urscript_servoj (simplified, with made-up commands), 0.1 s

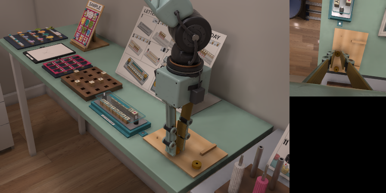R joints 32 58 81 0 41 -122, 806 -486 40, 0 0 -100, 100 0 0, 24. Torso joints 146. Camera 269 -940 615, 57 64 -52, 76 -65 4
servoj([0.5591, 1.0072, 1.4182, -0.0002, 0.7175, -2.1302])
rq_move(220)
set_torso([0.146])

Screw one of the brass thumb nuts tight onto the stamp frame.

servoj([0.5586, 0.9964, 1.4187, -0.0001, 0.7274, -2.1297])
rq_move(229)
